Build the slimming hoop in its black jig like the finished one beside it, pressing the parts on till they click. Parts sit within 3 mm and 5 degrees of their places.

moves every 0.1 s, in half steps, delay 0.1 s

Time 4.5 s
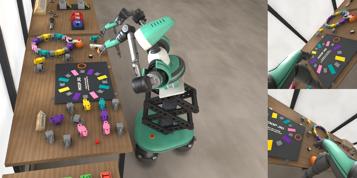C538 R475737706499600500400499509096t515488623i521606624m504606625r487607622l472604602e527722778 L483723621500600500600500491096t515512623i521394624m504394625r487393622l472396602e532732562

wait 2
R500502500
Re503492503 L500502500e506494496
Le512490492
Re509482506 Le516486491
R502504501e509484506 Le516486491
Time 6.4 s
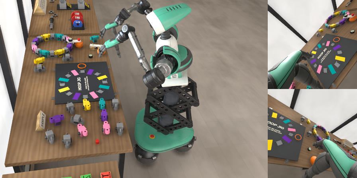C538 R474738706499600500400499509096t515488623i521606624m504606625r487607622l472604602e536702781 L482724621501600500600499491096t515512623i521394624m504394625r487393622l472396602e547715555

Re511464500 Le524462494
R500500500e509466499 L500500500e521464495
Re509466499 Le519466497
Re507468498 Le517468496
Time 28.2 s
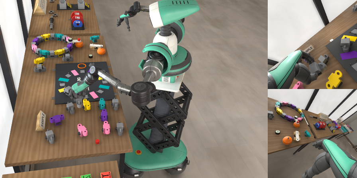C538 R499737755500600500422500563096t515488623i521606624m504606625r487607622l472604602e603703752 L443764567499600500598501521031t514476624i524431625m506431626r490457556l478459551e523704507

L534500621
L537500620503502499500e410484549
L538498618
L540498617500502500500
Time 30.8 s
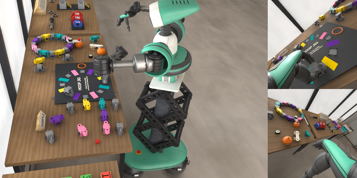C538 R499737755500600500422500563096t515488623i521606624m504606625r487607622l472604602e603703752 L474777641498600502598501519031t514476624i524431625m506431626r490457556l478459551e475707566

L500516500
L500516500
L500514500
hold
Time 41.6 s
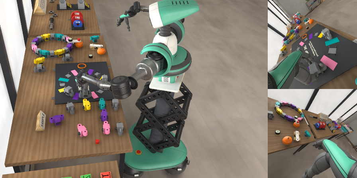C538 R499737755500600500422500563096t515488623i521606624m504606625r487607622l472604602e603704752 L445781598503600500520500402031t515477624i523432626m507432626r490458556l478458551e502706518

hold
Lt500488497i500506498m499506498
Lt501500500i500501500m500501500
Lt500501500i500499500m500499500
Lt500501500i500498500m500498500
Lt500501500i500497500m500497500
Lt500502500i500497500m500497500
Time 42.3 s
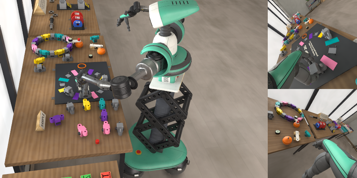C538 R499737755500600500422500563096t515488623i521606624m504606625r487607622l472604602e603704752 L445781598503600500520500402035t515480624i524430626m507430626r490458556l478458551e502706518

Lt500505500i500494500m500494500r500500503l500501503
Lt500503500r500501503
Lt500501500r500502507l501502506
Lr500501505l500501504
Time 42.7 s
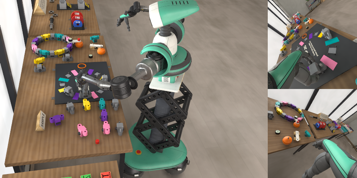C538 R499737755500600500422500563096t515488623i521606624m504606625r487607622l472604602e603704752 L445781598503600500520500402044t515483624i524424626m507424626r490458558l478459553e502706518

L501488498502502501500r500500504l500500503
L498468495502506501500r500500502l500500502
L488450482500520500500t500504500i500496500m500496500r500500502l501501502
L472444461497542501500r500500502l501500501
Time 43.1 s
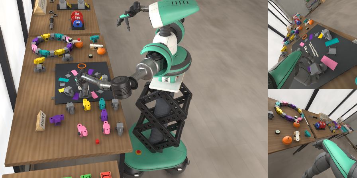C538 R499737755500600500422500563096t515488623i521606624m504606625r487607622l472604602e603704752 L445778598502600501518501402045t515483624i524423626m507423626r490460564l478460558e503706518

L461456446497560501500l501500501
L455474439500570500500m500499499
L454490437500574500500e445498552
L453498434499574502500e442498561
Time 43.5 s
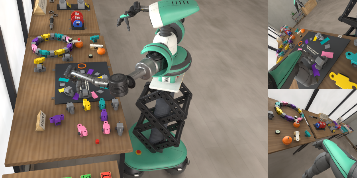C538 R499737755500600500422500563096t515488623i521606624m504606625r487607622l472604602e603704752 L438769588501600500479500402052t515487624i524419626m507420626r490460566l479461559e498705522

L453500434499572502500
L456506438499570502500
L464512449497560501500
L473522464498544499500
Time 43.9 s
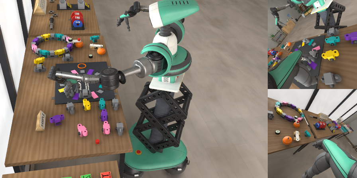C538 R499737755500600500422500563096t515488623i521606624m504606625r487607622l472604602e603704752 L427769573499600501429500429053t515487624i524419626m507419625r490460566l479461559e484707539

L485522477498526499500
L495514490
hold
hold
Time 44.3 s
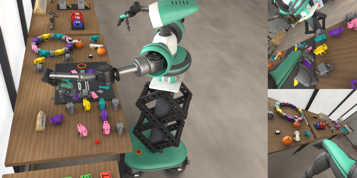C538 R499737755500600500422500563096t515488623i521606624m504606625r487607622l472604602e603704752 L424773569500600500419500442053t515487624i524419626m507419625r490460566l479461559e481708545

hold
hold
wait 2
L504520489500502500500
L511542478500504500500
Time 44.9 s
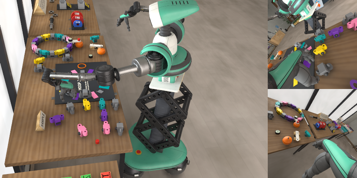C538 R499737755500600500422500563096t515488623i521606624m504606625r487607622l472604602e603704752 L424773569500600500419500442053t515487624i524419626m507419625r490460566l479461559e481708545

L510550480
L504544491
L501526498
hold
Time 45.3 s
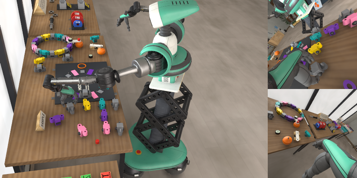C538 R499737755500600500422500563096t515488623i521606624m504606625r487607622l472604602e603704752 L426782565500600500418500443053t515487624i524419626m507419625r490460566l479461559e481712545

hold
Lt500497500i500503500m500502500
Lt500491500i500508500m500508500
Lt500488500i500512500m500512500
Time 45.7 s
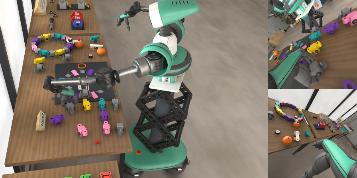C538 R499737755500600500422500563096t515488623i521606624m504606625r487607622l472604602e603704752 L426783565500600500418500443052t515486624i524420626m507420625r490460566l479461559e481713545

Lt500489500i500513500m500512500
Lt500490500i500513500m500512500
Lt500497499i499503499m500501499
Lt501486497i499504498m499503498r500500498l500500498
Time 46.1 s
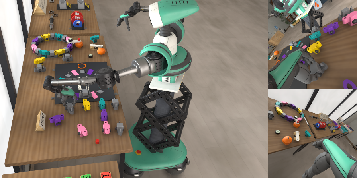C538 R499737755500600500422500563096t515488623i521606624m504606625r487607622l472604602e603704752 L426783565500600500418500443032t515479625i525433627m507432626r490460566l479461559e481713545

Lt502476493i498507496m499506496r500500497
Lt503476493i499511497m499509497r500500497l501500497
Lt503476493i498514496m500512496r500500497
Lt502477493r500500497l501499498
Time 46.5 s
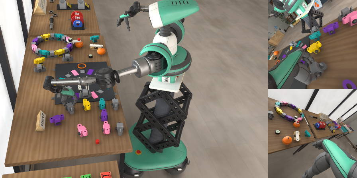C538 R499737755500600500422500563096t515488623i521606624m504606625r487607622l472604602e603704752 L426783565500600500418500443031t515476624i524430625m506430625r490460563l479461557e481713545

Lr500500497l500500498
Lr500500497l500500498
L500496500
L502476501r500499497l500499498e501482492
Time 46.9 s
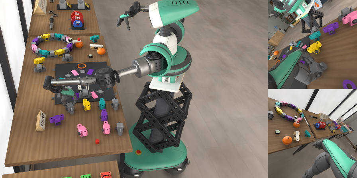C538 R499737755500600500422500563096t515488623i521606624m504606625r487607622l472604602e603704752 L426783565500600500418500443031t515476624i523431625m507431625r490460560l479461554e481713545

L502452501
L507424516500498500500
L514412536500496500500i499514497r500499499l500499499
L522428569500492500500
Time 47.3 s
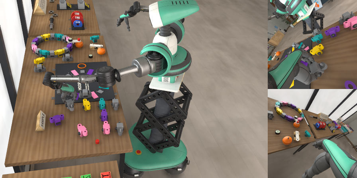C538 R499737755500600500422500563096t515488623i521606624m504606625r487607622l472604602e603704752 L426774567500600500418500443031t515476624i523431625m507431625r490459557l478460552e482708542

L530460598500490500500e507480488
L535484613500488500500r499499499l500499499e504488495
L536496615500486500500e499494504
L538500616502486501500e494500510
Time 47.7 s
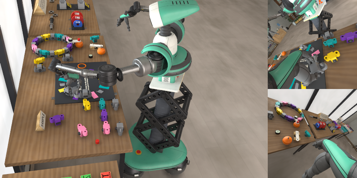C538 R499737755500600500422500563096t515488623i521606624m504606625r487607622l472604602e603704752 L433764588499600499423499436031t515476624i524431626m507431625r490458556l478458551e484703539

L538500618502486501500e488500521
L538500618502486501500e485500526
L538500618502488501500e482500534
L538500618502488501500e479500541
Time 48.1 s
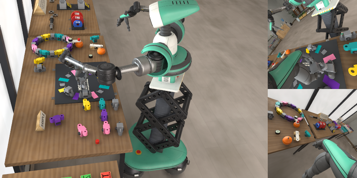C538 R499737755500600500422500563096t515488623i521606624m504606625r487607622l472604602e603704752 L440764610499600499429498430031t515476624i524431626m507431625r489458556l478458551e482703542

L536500617502486501500e480500546
L536500617502486501500e480500552
L538500618502486501500e478498560
L538502618500486500500e480498567
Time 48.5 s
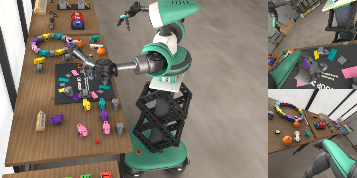C538 R499737755500600500422500563096t515488623i521606624m504606625r487607622l472604602e603704752 L448764634499600499436498423031t515476624i524431626m507431625r489458556l478458551e478703552

L536506615500488500500e485500571
L532522605501488503500e487508570
L528542588501490503500e492516564
L517556554t503476493r500499500e496526543
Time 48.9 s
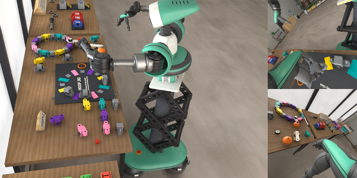C538 R499737755500600500422500563096t515488623i521606624m504606625r487607622l472604602e603703752 L455765658499600498443498418031t515476624i524431626m507431625r489458556l478458551e474703567

L504552523502496501500e500524522
L499536502502498501500
hold
hold
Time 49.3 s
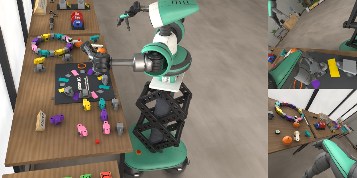C538 R499737755500600500422500563096t515488623i521606624m504606625r487607622l472604602e603703752 L458775665499600498445498416031t515476624i524431626m507431625r490457556l478458551e474707573

hold
hold
hold
hold
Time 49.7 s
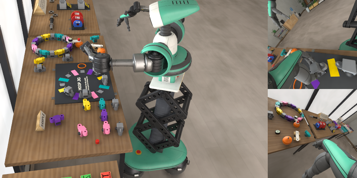C538 R499737755500600500422500563096t515488623i521606624m504606625r487607622l472604602e603703752 L458775665498600498445498416031t515476624i524431626m507431625r490457556l478458551e474707573

L497502501501500496500
L495506502500498494500
L495508502500498494500
L497510501
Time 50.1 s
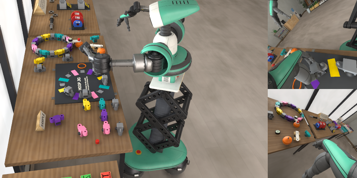C538 R499737755500600500422500563096t515488623i521606624m504606625r487607622l472604602e603703752 L457776665501600499446500416031t515476624i524431626m507431625r490457556l478458551e474708573

L500514500
L500516500
L500514500t504476493
L500512500
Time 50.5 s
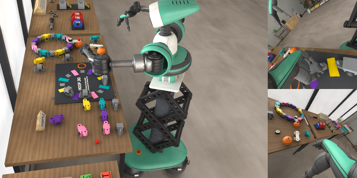C538 R499737755500600500422500563096t515488623i521606624m504606625r487607622l472604602e603703752 L457779665502600499446500416031t515476624i524431626m507431625r490457556l478458551e474710574

L500508500
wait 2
Lt501482495i498510497m499508497
Lt500494499i499504499m500503499
Lt500501500i500499500m500499500
L500500500t500501500
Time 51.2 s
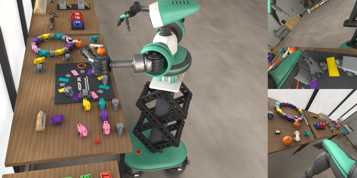C538 R499737755500600500422500563096t515488623i521606624m504606625r487607622l472604602e603703752 L457781665502600499446500416032t516478625i524431626m507431625r490457556l478458551e474711574

Lt500501500i500498500m500498500
Lt500502500i500498500m500498500
Lt500505500i500493500m500494500r500501501l500501501
Lr500500503l501503503
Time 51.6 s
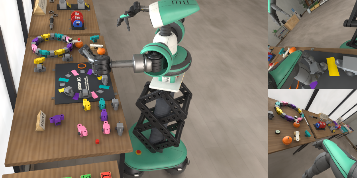C538 R499737755500600500422500563096t515488623i521606624m504606625r487607622l472604602e603703752 L457781665502600499446500416037t516480625i524428626m507428625r490457556l478458551e474711574

Lt499502500i500497500r500502506l501503504
Lm499499500r500501503l501501505
L501496498r500503504
L500476494500502500500r500502504l500500502
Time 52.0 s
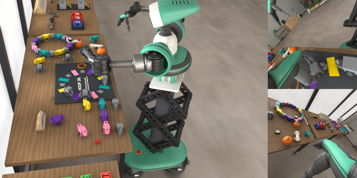C538 R499737755500600500422500563096t515488623i521606624m504606625r487607622l472604602e603703752 L457781665502600499446500416045t516483625i524423626m506423625r490459561l478461556e474711574

L500454485t500502500i499498499m500498500l500500502
L496442455500506500500t500504500i499496499m500496500e500468457
L493446420500512500500r500499501l501500502e504468435
L491468396500516500500i500498500r500499501e512482421
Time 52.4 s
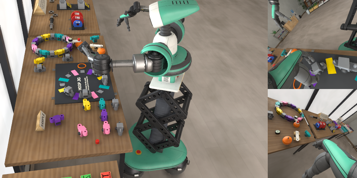C538 R499738755500600500422500563096t515488623i521606624m504606625r487607622l472604602e603704752 L456770656502600499442500418051t515486625i523420625m506420625r490460565l478461558e474706566

L490488384500518500500r500499501e516494420
L489500380500520500500e522500421
L489500380500520500500e528500423
L489500380500520500500e530498430
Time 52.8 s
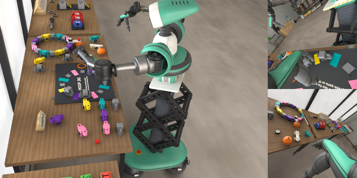C538 R499737755500600500422500563096t515488623i521606624m504606625r487607622l472604602e603704752 L454769635500600500433500426053t515487625i523420625m506420625r490460566l479461559e478705553

L490502378498520499500e532498435
L490502378498518499500e532498441
L489500380498518499500e532498446
L489500380498520499500e532498452
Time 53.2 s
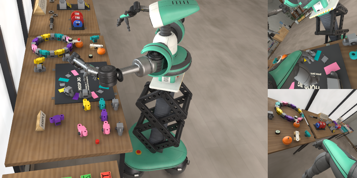C538 R499737755500600500422500563096t515488623i521606624m504606625r487607622l472604602e603704752 L452769610500600500424500435053t515487625i523420625m506420625r490460566l479461559e484705538

L490502378500520500500e533498455
L491502380500518500500
L492508389498518499500
L492516417498514499500
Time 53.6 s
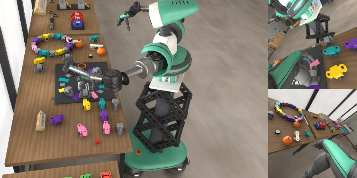C538 R499737755500600500422500563096t515488623i521606624m504606625r487607622l472604602e603704752 L450769585500600501416500446053t515487625i523420625m506420625r490460566l479461559e492704528

L494526448498508499500
L499520476
hold
L501500498
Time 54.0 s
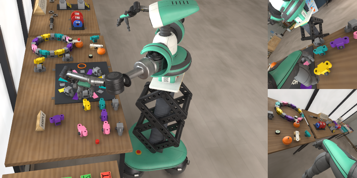C538 R499737755500600500422500563096t515488623i521606624m504606625r487607622l472604602e603704752 L449773575500600500413500451053t515487625i523420625m506420625r490460566l479461559e494706526

hold
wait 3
L505520487
L509540476
L509548478502498501500
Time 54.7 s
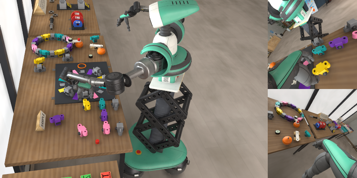C538 R499737755500600500422500563096t515488623i521606624m504606625r487607622l472604602e603704752 L450776573500600500413500451053t515487625i523420625m506420625r490460566l479461559e494706525

L504542489
L501526498
hold
hold
